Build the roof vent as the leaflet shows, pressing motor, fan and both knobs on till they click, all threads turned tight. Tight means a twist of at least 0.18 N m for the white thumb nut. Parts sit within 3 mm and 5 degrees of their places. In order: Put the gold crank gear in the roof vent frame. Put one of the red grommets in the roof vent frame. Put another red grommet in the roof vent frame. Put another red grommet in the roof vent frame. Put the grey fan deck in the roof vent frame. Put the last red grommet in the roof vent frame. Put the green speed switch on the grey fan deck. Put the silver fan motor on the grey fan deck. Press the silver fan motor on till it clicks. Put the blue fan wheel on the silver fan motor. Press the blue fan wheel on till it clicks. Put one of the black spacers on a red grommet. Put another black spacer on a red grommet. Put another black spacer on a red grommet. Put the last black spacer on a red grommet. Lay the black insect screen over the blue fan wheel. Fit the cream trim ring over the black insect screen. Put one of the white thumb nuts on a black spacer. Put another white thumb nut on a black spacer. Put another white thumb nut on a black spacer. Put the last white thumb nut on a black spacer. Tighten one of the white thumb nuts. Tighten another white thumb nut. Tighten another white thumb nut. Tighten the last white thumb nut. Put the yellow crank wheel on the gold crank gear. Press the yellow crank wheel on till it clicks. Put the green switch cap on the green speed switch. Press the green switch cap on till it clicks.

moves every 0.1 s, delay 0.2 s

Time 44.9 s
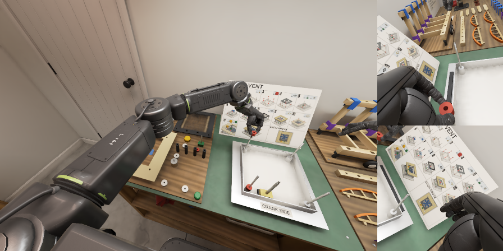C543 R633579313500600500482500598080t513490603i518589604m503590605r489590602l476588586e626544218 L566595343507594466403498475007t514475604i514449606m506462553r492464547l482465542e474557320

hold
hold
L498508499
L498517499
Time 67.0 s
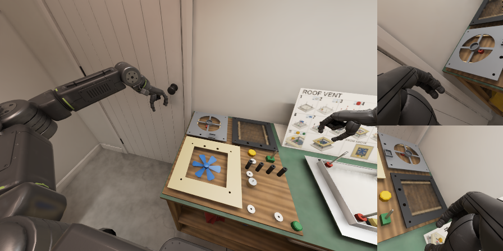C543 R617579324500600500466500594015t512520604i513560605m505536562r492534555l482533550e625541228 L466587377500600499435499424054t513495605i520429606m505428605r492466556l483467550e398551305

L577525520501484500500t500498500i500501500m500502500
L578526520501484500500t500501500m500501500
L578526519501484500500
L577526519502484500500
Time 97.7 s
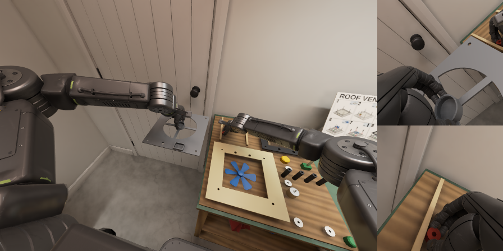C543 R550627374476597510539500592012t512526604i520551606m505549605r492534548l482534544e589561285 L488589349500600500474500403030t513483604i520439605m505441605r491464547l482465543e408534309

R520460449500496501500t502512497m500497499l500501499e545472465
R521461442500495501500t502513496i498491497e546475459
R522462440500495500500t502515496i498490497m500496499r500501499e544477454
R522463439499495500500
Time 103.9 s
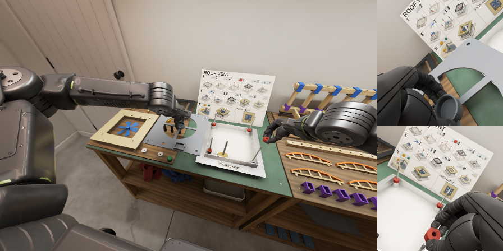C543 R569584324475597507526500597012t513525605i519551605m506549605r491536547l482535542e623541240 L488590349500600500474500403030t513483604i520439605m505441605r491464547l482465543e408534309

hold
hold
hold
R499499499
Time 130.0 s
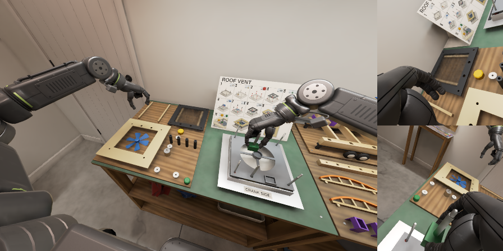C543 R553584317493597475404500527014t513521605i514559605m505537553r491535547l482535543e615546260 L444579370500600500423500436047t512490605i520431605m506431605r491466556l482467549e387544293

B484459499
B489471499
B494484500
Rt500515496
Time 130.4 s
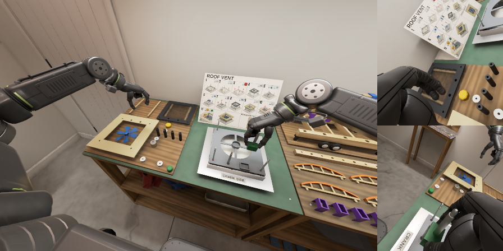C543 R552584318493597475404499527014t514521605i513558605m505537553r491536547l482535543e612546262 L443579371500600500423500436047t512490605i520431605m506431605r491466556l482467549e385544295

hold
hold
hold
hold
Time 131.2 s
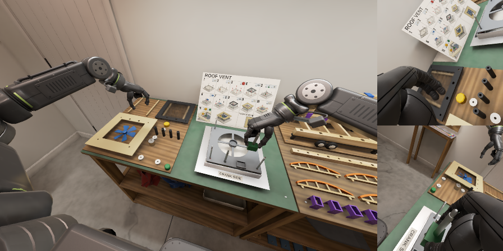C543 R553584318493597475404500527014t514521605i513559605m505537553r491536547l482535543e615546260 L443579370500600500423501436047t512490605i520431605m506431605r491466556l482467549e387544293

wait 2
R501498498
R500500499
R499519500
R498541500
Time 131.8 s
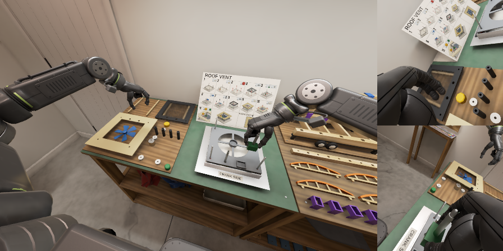C543 R553584318493597475404500527014t514521605i513559605m505537553r491536547l482535543e615546260 L443580370501600500423501436047t512490605i520431605m506431605r491466556l482467549e388544293

R498559500
R499564499e499526504
R499556499t500515496e497522505
R500544499501500500500e498516503
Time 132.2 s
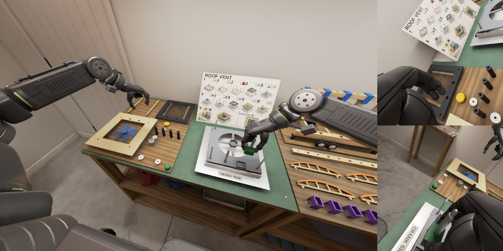C543 R552593318493596474404500527014t514521605i513559605m505537553r491536547l482535543e615551261 L444580370501600500423501436047t512490605i520431605m506431605r491466556l482467549e388544293

R500527499
hold
hold
hold
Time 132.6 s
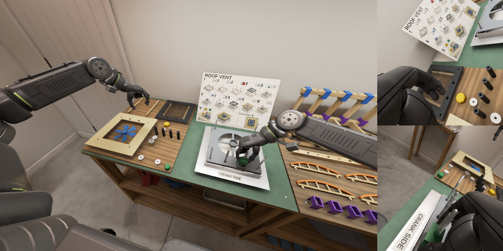C543 R552609318493597475404500526014t513521605i513559605m505537553r491536547l482535543e615557262 L443579370501600500423500436047t512490605i520431605m506431605r491466556l482467549e388544293

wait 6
R500500499500499500500
hold
R501502499
R501504499
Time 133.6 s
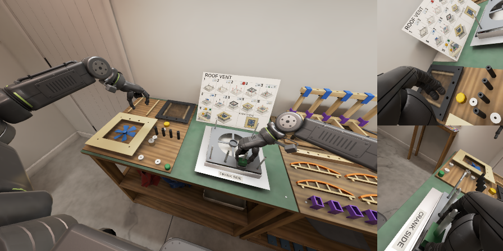C543 R552610318493597475404500526014t513521605i513559605m505537553r491536547l482535543e615557262 L444579370501600500423501436047t512490605i520431605m506431605r491466556l482467549e388544293

R501506499
R500507499
R500507499
R500505499
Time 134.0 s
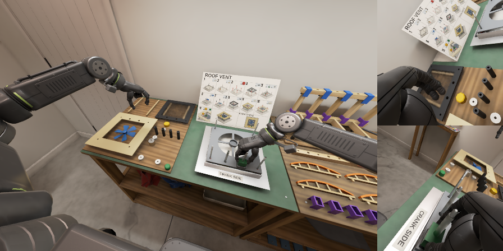C543 R552611318493597475403500526014t513521605i513559605m505537553r491536547l482535543e614558262 L444579370501600500423501436047t512490605i520431605m506431605r491466556l482467549e388544293

hold
hold
hold
Rt500512497i501487497 L502507495500504500500t500498500i500502500m500502500
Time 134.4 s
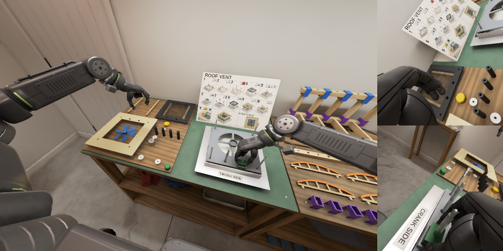C543 R552613318493597475403500526014t513521605i513559605m505537553r491536547l482535543e614558262 L444579370501600500423501436047t512490605i520431605m506431605r491466556l482467549e388544293

R500499499t500505499i500495499 L504516491500509500500t500495500i500503500
R500498499t500499500i500501500 L506530485500517500500t501483498i499508500m500508499r500500498l500500499
Rt500499500 L508540480500523500500t500495500i500503500m500503500r500500499l500500501
R501497499t501498500i501502500 L510550476500528500500t500503500i500499500m500500501r500500501
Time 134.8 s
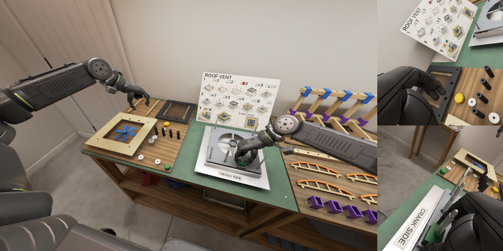C543 R552613318493597475403500526015t512521605i512559605m505537553r491536547l482535543e614558262 L444582369500600500420500440042t512488605i520433605m505432605r491466556l482467549e387546293

R501495499t500498500i500502500 L512555474500530500500m500497501r500500501
R501486499t500494500i500505500m500500501r500500501l500500501 L512556474500530500500m500498500
R500473499t500495500i500504500m500499505l500499503 L511553476500527500500e506511508
R501454499i500502500m500500505r500498505l500499502 L507546482500520500500
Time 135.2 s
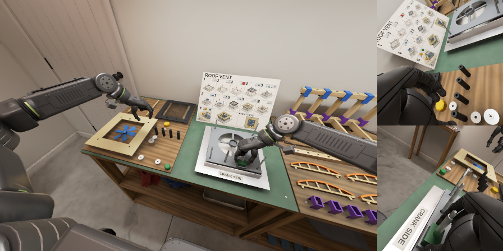C543 R552612318493597475403500526019t513518605i513562606m505537553r491536547l482535543e614558262 L447598362500600500406500466040t513487604i520434605m506434606r491466556l482467550e387551293

R505440499500502500500m500500505r500499503l501498504 L504537488500512500500
R523438500502509499500m500500505r500497504l500500503e509473484 L502524494
R543445501503517497500r500498503
R563460502505525495500r500499503l500500502
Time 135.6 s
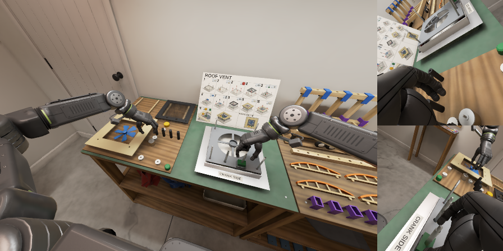C543 R553599318493597475404500527024t513514605i513565606m505537559r491534551l482533546e616552260 L449612357500600500401500486042t512488604i520434605m506433605r491466556l482467550e388554295

R574473502506531494500m500500501
R580482503507534494500m500500501
R582486503507535493500r500501501l501500501e515495455 L500499499
R582488504507535493500
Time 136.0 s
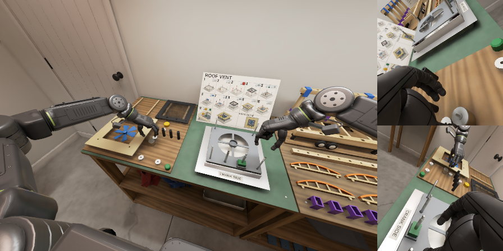C543 R571586320492598482414502551024t513514605i513565606m505537562r491533554l482533549e622548246 L450614357500600500401500487042t512488604i520434605m506433605r491466556l482467550e388554295

R582488504507534493500
R578488504507533493500r500500501l500499501
R573489503507531493500
R560491502505526494500
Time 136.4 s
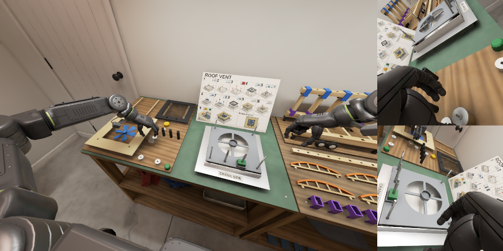C543 R593582322494599491435503576024t513514605i513565606m505537562r492534555l482533549e625547236 L449614357500600500401500487042t512488604i520434605m506433605r491466556l482467550e388554295

R546494502504520495500
R529496501
hold
hold
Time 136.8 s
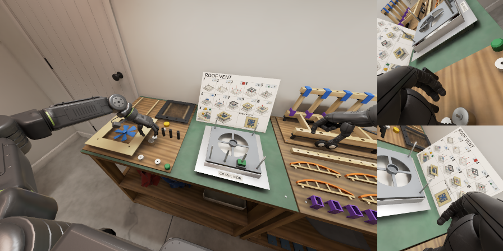C543 R614579323498600498461501592024t513514605i513565606m505537562r492533556l482532550e626547230 L449614357500600500401500487042t512488604i520434605m506433605r491466556l482467550e388554295

hold
hold
hold
hold
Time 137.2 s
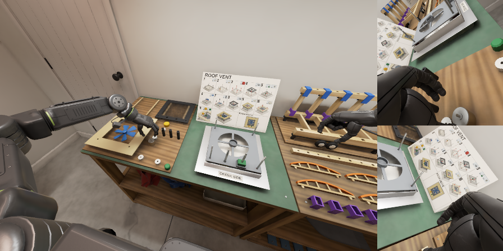C543 R618579323500600499465500594024t513514605i513565606m505537562r492533556l482532550e626547229 L449614357500600500401500487042t512488604i520434605m506433605r491466556l482467550e388554295

hold
R498499499 L501499500
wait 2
L500500499
hold
R500500499
hold
L500501499t500499500i500501500m500501500
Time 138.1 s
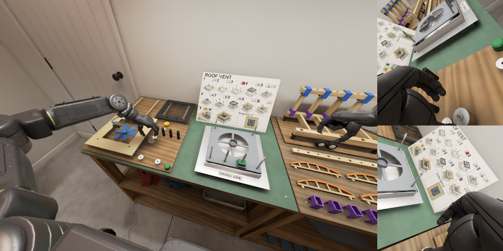C543 R617579323500600499465500594024t513514605i513565606m505537562r492533556l482532550e626547229 L450614357500600500401500487042t512488604i520434605m506433605r491466556l482467550e388554295

L500511499
L499523499
L499532499
L499533499e506508507
L499524499e505504506
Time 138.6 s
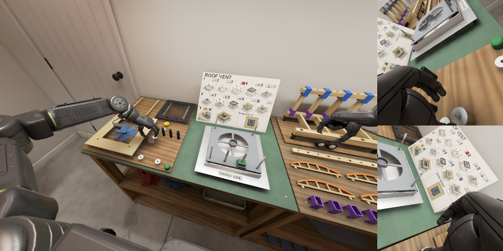C543 R617579323499600499465500594024t513514605i513565606m505537562r492533556l482532550e626547229 L450616357500600500401500487040t513487604i520434605m506434605r491466556l482467550e389555296

L500513499
hold
L500501499
hold
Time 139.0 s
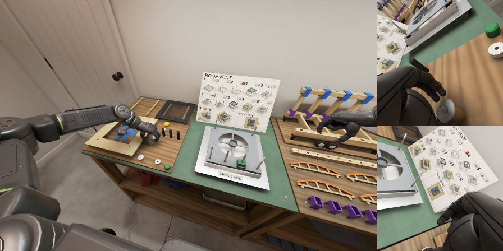C543 R617579323500600499465500594024t513514605i513565606m505537562r492533556l482532550e626547229 L450625357500600500401500487040t513487604i520434605m506434605r491466556l482467550e390557297

hold
L499500499t500495500i500505500m500505500
L500501499
Li500505500m500505500
L500501499t500496500i500505500m500505500
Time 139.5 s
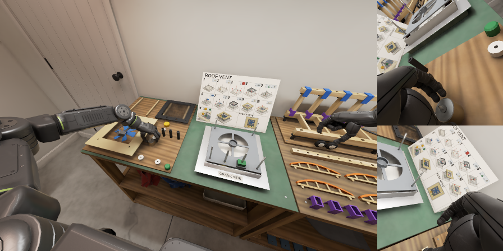C543 R617579323499600499465500594024t513514605i513565606m505537562r492533556l482532550e626547229 L450626357500600500401500487036t513485604i520437605m506436605r491466556l482467550e390557297

L500501499t500496500i500505500m500505500
Lt500496500i500505500m500505500
Li500501499m500501499
L499501499t501488497i499504499m500504498r500500498l500500498
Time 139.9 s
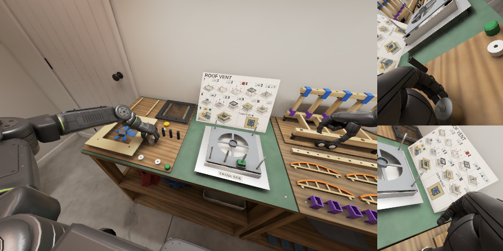C543 R617579323499600499465500594024t513514605i513565606m505537562r492533556l482532550e626547229 L450626357500600500401500487027t512482605i520442605m506442606r491466556l482467550e390557298

Lt502480495i499508498m499508497
Lt502479494i499510498m499509497r500500497l501500498
L500500499500501500500t502479494i499511497m499510497l501500498
L500499499i498511497m500510497r500500498
L500492499r500500498l500500498
L503482499501501500500r500500498l500500498
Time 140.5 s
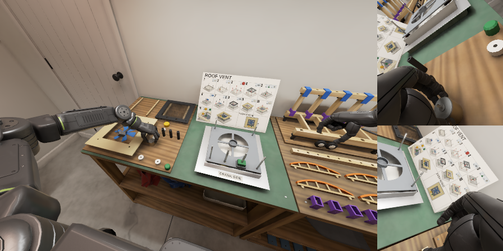C543 R617579323499600499465500594024t513514605i513565606m505537562r492533556l482532550e626547229 L450627357500600500401500487025t513480604i521442605m505443605r492466553l482467548e390557298

L514469498
L528461495r500500498l500499498
L549464493
R500499499 L567473491e525485525
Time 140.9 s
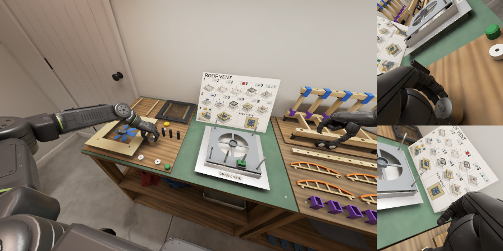C543 R617579323500600499465500594024t513514605i513565606m505537562r492533556l482532550e626547229 L451623357500600500401500488025t513480604i520442605m505443605r492467551l482467546e390556297

L580482490r500499498l500499498
L585486489
L587487488
L587488488e554486536
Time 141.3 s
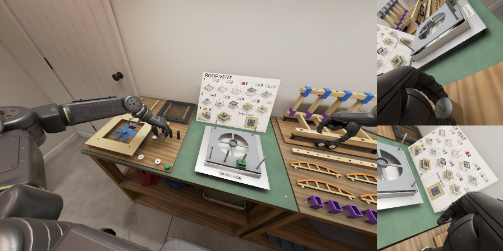C543 R617579323500600499465500594024t513514605i513565606m505537562r492533556l482532550e626547229 L468613356500600501401500489025t513480604i520442605m505443605r492466549l482466544e396551303

L587488488r500499499e559486534
L587488488500499499500e564486531
L588488488e569487527
L588489488e573487522
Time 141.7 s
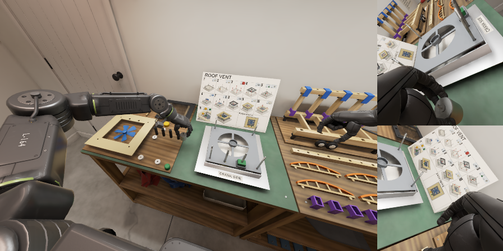C543 R617579323500600499465500594024t513514605i513565606m505537562r492533556l482532550e626547229 L495610352499600500401499489025t513480604i520442605m505443605r492466547l482465543e411547314

L588489488e576490517
L586489488e579494512
L583489489e577497506
L576492490e571501501
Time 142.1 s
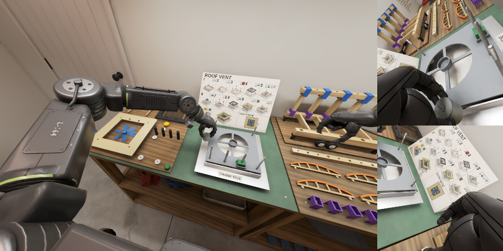C543 R617579323500600499465500594024t513514605i513565606m505537562r492533556l482532550e626547229 L526606349499600500401499488025t513480604i520442605m505443605r492465547l482465543e438542322

L557502492
L536511494
L517513497
hold
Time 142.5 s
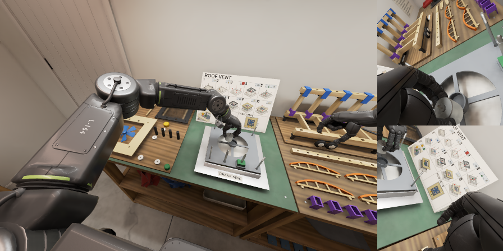C543 R617579323499600499465500594024t513514605i513565606m505537562r492533556l482532550e625547229 L546604346499600500401499488025t513480604i520442605m505443605r492465547l482465543e454542323

L501504499
hold
hold
Lt501479493r500499500
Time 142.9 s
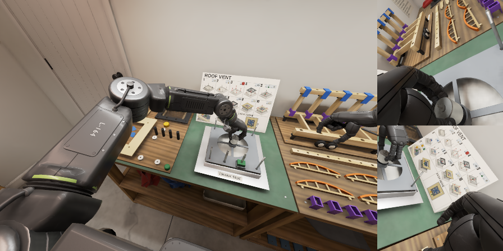C543 R617580323499600499465500594024t513514605i513565606m505537562r492533556l482532550e626547229 L551608346500600500401500488025t513480604i520442605m505443605r492465547l482465543e459545323

hold
hold
L497498499
hold
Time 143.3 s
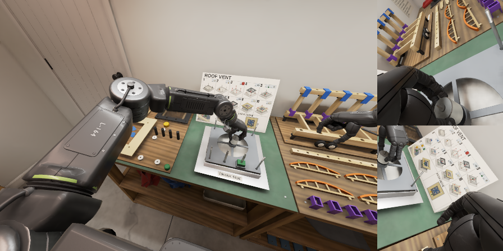C543 R617580323499600499465500594024t513514605i513565606m505537562r492533556l482532550e626547229 L551608346500600500401500488025t512480604i520442605m505443605r492464547l482465543e459545323

hold
L498499499
hold
hold
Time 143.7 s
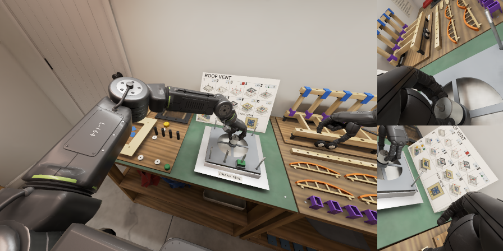C543 R617580323499600499465500594024t513514605i513565606m505537562r492533556l482532550e626547229 L551608346500600500401500488025t512480604i520442605m505443605r492464547l482465543e458545323

L498499500499500500500
L497499500498500500500
L497500500497500500500
L497502499
L498504499
L498506499
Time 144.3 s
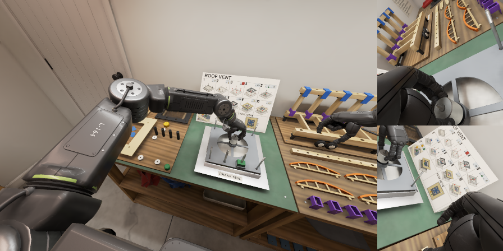C543 R617580323499600499465500594024t513514605i513565606m505537562r492533556l482532550e626547229 L550608346500600498401499488025t512480604i520442605m505443605r492464547l482465543e458546323

L498506499
L499505499
L498504499
hold
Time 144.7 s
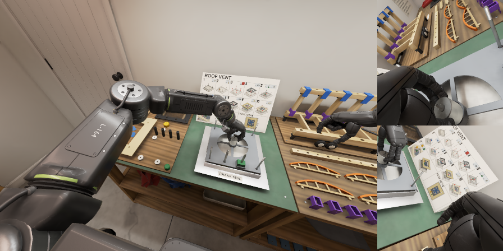C543 R617580323499600499465500594024t513514605i513565606m505537562r492533556l482532550e625547229 L550610346500600497401499488024t512479604i520442605m505442605r492464547l482465543e458547323

hold
hold
L499500499t503476492i498513496m500513495
L499501499t505468487i498518494m500517493
L499502499t505467486
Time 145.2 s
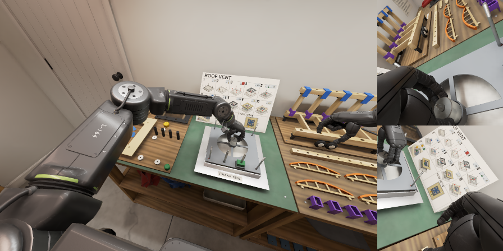C543 R617580323499600499465500594024t513514605i513565606m505537562r492533556l482532550e625547229 L550611346500600497401499488025t512479604i520442605m505442605r492464547l482465543e458548323

L498502499m499517492
L498503499
L498505499
L498507499
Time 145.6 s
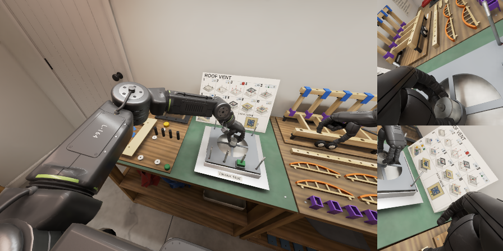C543 R617580323499600499465500594024t513514605i513565606m505537562r492533556l482532550e626547229 L550612346500600497401499488024t512479604i521443605m506443605r492464547l482465543e458548323

L498509499
L498509499
hold
hold
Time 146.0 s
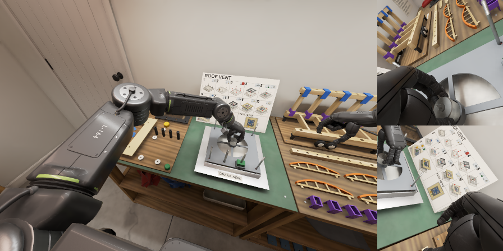C543 R617579323499600500465500594024t513514605i513565606m505537562r492533556l482532550e626547230 L550612346500600498401500488024t512479604i521443605m505443605r492464547l482465543e459549324

Lt504474491i497513496m500513496
L499506499t501491498i499505499m500505499
L498505499t500501500i500499500m500499500
L498504499t500501500
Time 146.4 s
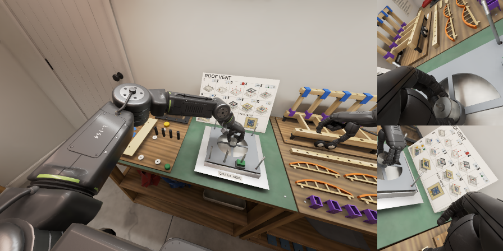C543 R617580324499600500465500594024t513514605i513565606m505537562r492533556l482532550e626547230 L550612346500600498401500488024t512479604i521443605m505443604r492464547l482465543e459549324

L498500499t500501500i500498500m500498500
L498496498t500501500i500498500m500497500
L498495498t500506500i500494500m500494500r500501501l500500501
L499495498t500507500i500493500m500492500r500502503
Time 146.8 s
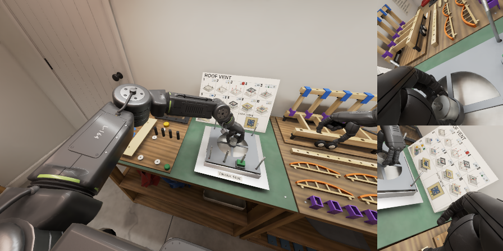C543 R617580323499600499465500594024t513514605i513565606m505537562r492533556l482532550e625547229 L550613346500600497401499488029t512482604i521440605m505441605r492464547l482465543e458549323

Lt501505500i499495500m500495500r500502505l501502504
Lm500498501l501503504
Lt501500500l501502505
Lr500500502
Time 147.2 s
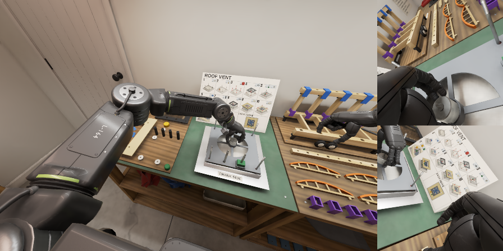C543 R617579323499600499465500594024t513514605i513565606m505537562r492533556l482532550e626547229 L550612346500600497401499488041t512488604i520434605m505434605r492466551l482466545e458549323

hold
Lr500500502l500500501
Lt500499500l500500501
Lr500500502
L498498499
hold
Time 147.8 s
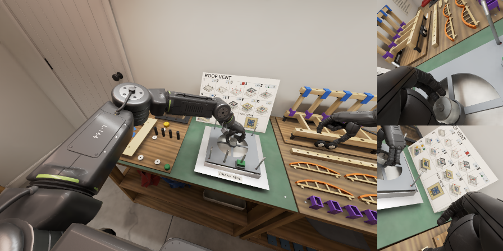C543 R617580323499600499465500594024t513514605i513565606m505537562r492533556l482532550e626547229 L550612346500600497401499488041t513487604i520434605m505434606r492466554l482468550e458549323

L499496499
L499494499
L499490499
L499488499e501493499
L499487500
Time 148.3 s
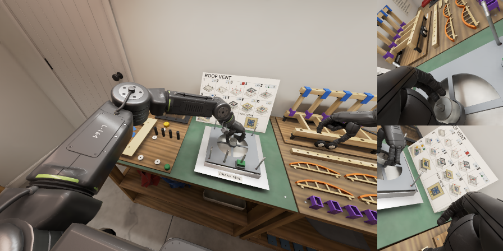C543 R617580323499600499465500594024t513514605i513565606m505537562r492533556l482532550e626547229 L550611346500600497401499488041t513487604i520434605m505434606r492466555l482468550e458548323

hold
L499495499
hold
hold
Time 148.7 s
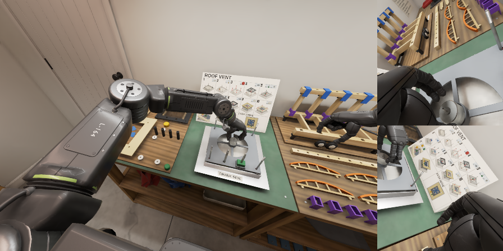C543 R617579323499600499465500594024t513514605i513565606m505537562r492533556l482532550e626547229 L550608346500600497401499488041t513487604i520434605m505434606r492466555l482468550e458546323

L499499499
hold
Lt500497500i500503500m500503500
Lt500492500i500508500m500509500
Lt500488500i500512500m500513500
Lt500489500i500512500m500513500
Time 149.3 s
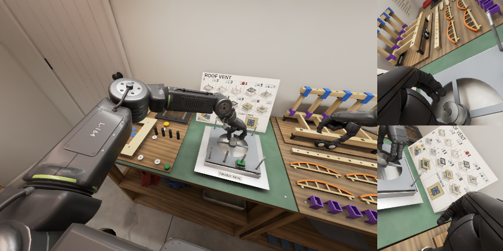C543 R617579323499600499465500594024t513514605i513565606m505537562r492533556l482532550e626547229 L550607346500600497401499488038t513486604i520435605m505435606r492466555l482468550e458546323

Lt500491500i500505500m500506499
Lt500497500i500505500m500504499
Lt500497500
Lt500495498i500504499m500504499
